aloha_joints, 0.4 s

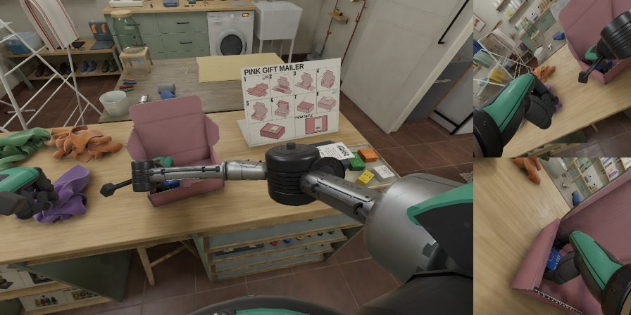R joints 60 1 -88 65 17 -72 73, 541 68 24, 9 -17 -98, 100 3 8, 44, tips 15 17 124, 24 76 125, 6 77 125, -10 43 56, -22 42 51. L joints 46 90 -58 134 46 -47 53, 420 271 195, 14 -3 -99, -98 15 -14, 0, tips 21 -44 80, 17 -47 124, 6 -44 75, -10 -40 66, -23 -39 60. Torso joints 366. Base. Head -19 46. Camera 88 -26 573, 64 -23 -73, -32 -95 1
[0.799, 1.578, -1.010, 2.346, 0.805, -0.814, 0.917, 0.00, 0.021, -0.044, 0.080, 0.017, -0.047, 0.124, 0.006, -0.044, 0.075, -0.010, -0.040, 0.066, -0.023, -0.039, 0.060, 1.053, 0.023, -1.536, 1.137, 0.297, -1.256, 1.280, 0.46, 0.015, 0.017, 0.124, 0.024, 0.076, 0.125, 0.006, 0.077, 0.125, -0.010, 0.043, 0.056, -0.022, 0.042, 0.051, 0.366, 0.000, 0.000, 0.000, -0.328, 0.798]

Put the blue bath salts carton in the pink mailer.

[0.799, 1.579, -1.010, 2.346, 0.805, -0.814, 0.917, 0.00, 0.021, -0.044, 0.080, 0.017, -0.048, 0.125, 0.006, -0.044, 0.075, -0.010, -0.040, 0.067, -0.023, -0.039, 0.060, 1.053, 0.022, -1.536, 1.135, 0.296, -1.255, 1.280, 0.49, 0.015, 0.016, 0.124, 0.024, 0.079, 0.125, 0.006, 0.079, 0.125, -0.010, 0.043, 0.056, -0.021, 0.041, 0.051, 0.366, 0.000, 0.000, 0.000, -0.327, 0.798]
